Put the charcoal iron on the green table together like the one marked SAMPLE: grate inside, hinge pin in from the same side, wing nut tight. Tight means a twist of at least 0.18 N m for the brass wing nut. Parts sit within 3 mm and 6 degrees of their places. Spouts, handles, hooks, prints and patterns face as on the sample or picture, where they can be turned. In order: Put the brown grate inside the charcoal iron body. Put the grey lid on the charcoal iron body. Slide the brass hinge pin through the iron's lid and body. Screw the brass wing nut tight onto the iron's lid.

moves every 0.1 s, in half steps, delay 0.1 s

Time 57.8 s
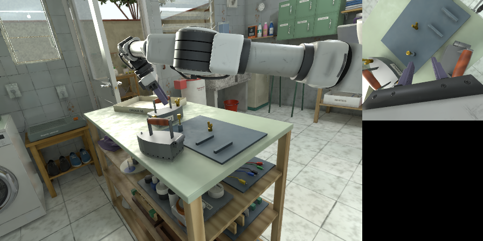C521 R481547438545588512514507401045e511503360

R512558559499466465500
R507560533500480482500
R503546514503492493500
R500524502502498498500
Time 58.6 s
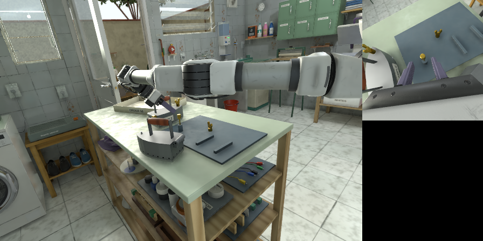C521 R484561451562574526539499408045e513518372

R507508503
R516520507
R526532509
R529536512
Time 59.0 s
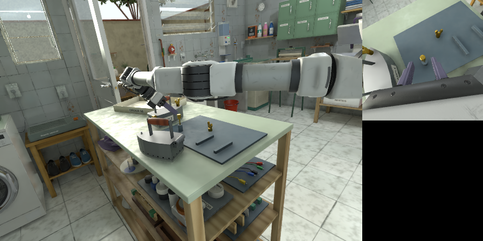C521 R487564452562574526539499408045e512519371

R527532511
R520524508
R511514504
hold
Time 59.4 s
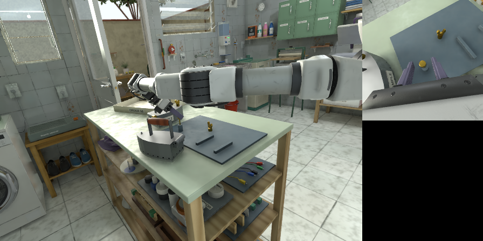C521 R492571454562575526539499408045e511522367

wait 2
R500500500500500500460
R500500500500500500460
R500500500500500500460
R500500500500500500460
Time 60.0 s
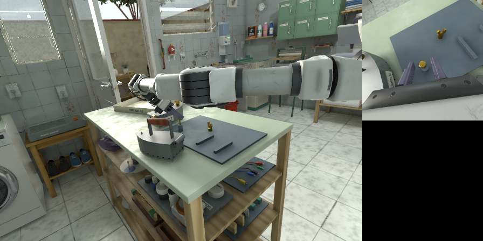C521 R492571454562575526539499408035e511522367

R500500500500500500473
hold
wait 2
R500492500
R500480500
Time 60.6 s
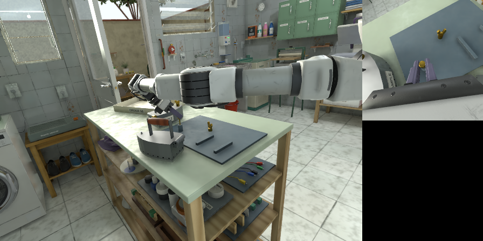C521 R492571454562575526539500408015e511522367

R500464500
R500448500
R502440498495498505500
R506442491487492515500
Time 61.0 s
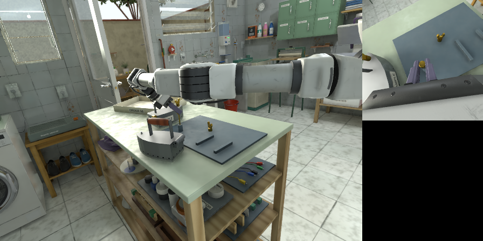C521 R492564454561575526539500408015e511518367

R511458483477488525500
R514478477468484533500
R515496474463482538500
R517504472462482543500
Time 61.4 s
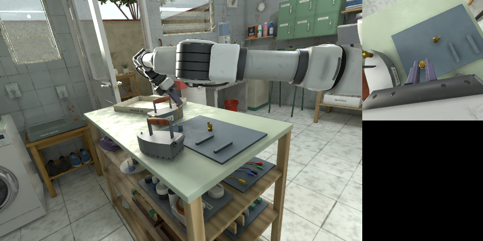C521 R494555451546587517547493412015e511505361

R517506472462482543500
R517508472461480541500e520448516
R517510472461480541500e519462525
R516510470461482541500e517478531
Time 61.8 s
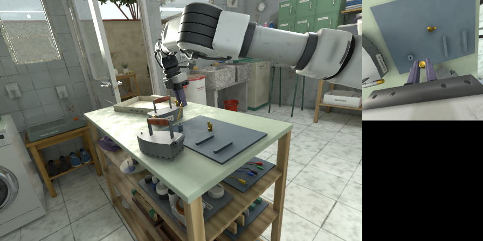C521 R497556445515599495563486423015e514491361

R518508470461482541500e516488538
R518512468461480541500e520486547
R515516466462480543500e524486554
R515522464462480543500
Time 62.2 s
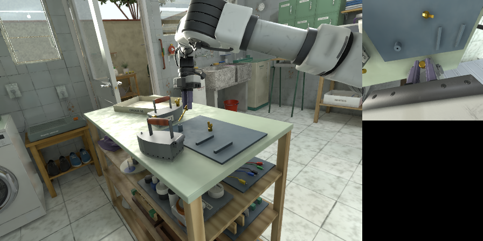C521 R501558438488594467577488437015e518487369

R514534460461482541500
R511550457463482538500
R508558460471486528500
R502554469485492515500
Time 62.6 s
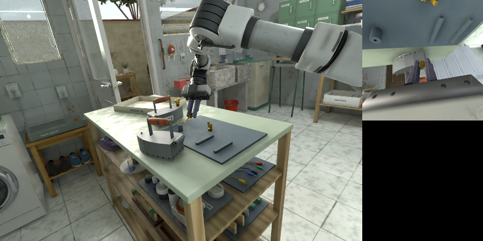C521 R504566430469574440587498451015e523489381

R496538480493496508500
R498520490
R500506500
hold
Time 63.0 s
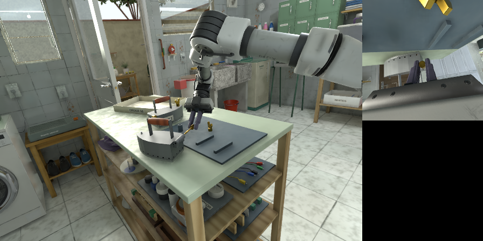C521 R504574425466566433589501455015e522494384

R500500500
hold
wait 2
R497502495
R493504487
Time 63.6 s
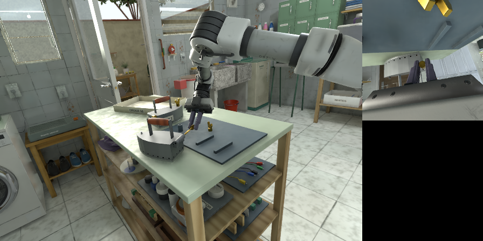C521 R504575425466567434589501455015e522494384

R490502484502500500500
R491500486
R493500487
R493500485
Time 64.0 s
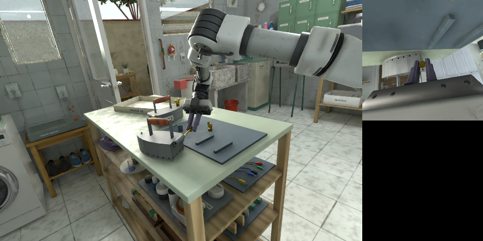C521 R502575422466567434589501455015e521493381

R490500480
R489500476
R488500474
R486500474
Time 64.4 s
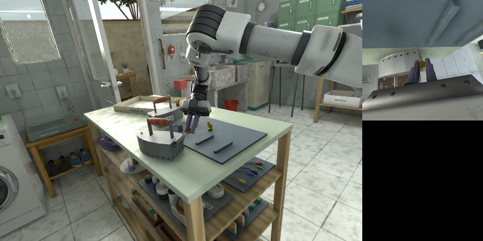C521 R500575417466567434589501455015e520492378

R487500476
R490500480
hold
hold
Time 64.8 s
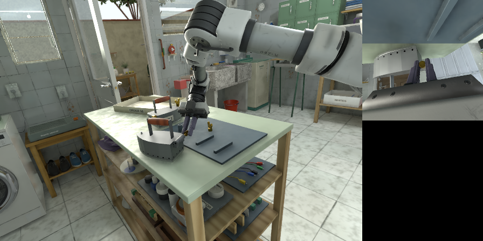C521 R498575413466567434589501455015e519490374

R500502500
hold
R500502500500500500511
hold
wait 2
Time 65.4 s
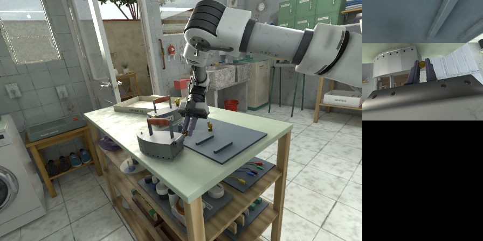C521 R498575413466567434589501455015e519490374

R500500502
R507498513
R514498526498500500500
R514500530
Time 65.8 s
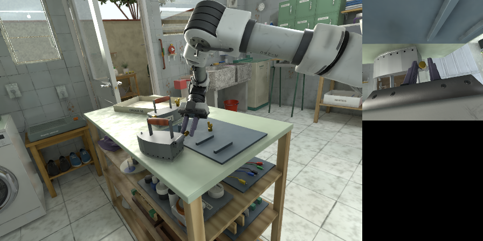C521 R498575414466567434589501455026e519490374

R516500525
R517500513
R520500500
R518500490
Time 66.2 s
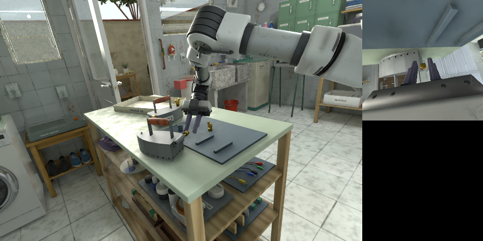C521 R502575419466566434589501455026e520492379

R512500487
R503500485
R495500485
R490500482
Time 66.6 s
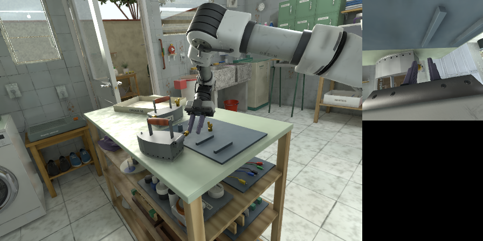C521 R504575416466566434589501455026e520491377

R490500480
R490500482
R493500485
R496500491
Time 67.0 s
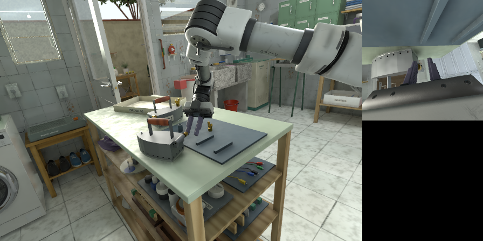C521 R502575412466566434589501455026e519489374

R497500495
hold
R500500498
hold
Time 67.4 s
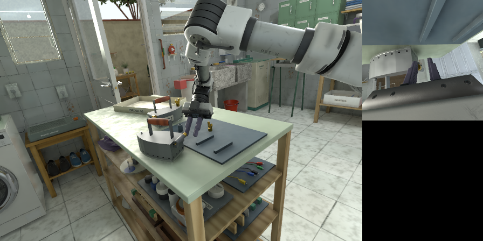C521 R501575411466566434589501455026e519489373

hold
R506492511500500500496
R511484522500504498500
R512478528500522490500
R512478530500540480500
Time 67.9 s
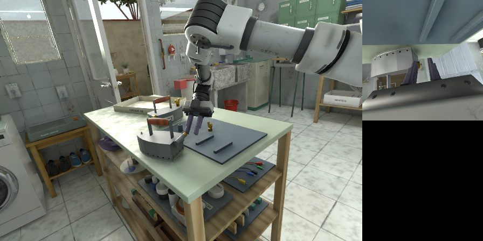C521 R503573413465566434589500454025e520488374

R514482530501552473500
R515490532500558471500e490496471
R515494532500558471500e482512465
R517498533500558469500
